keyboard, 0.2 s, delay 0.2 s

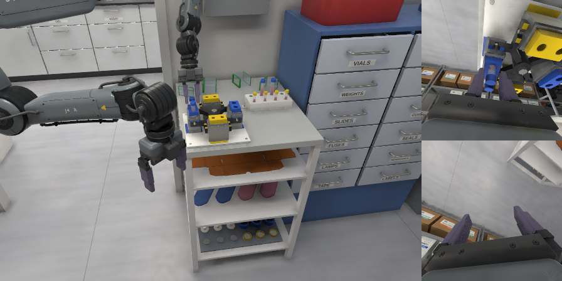R -118 503 543, 0 100 0, 67 0 74, 94. L -77 546 1019, 7 91 -42, 99 0 15, 34. Base. Camera 679, -1 59 81, 100 1 0

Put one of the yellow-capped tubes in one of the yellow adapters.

L> r21
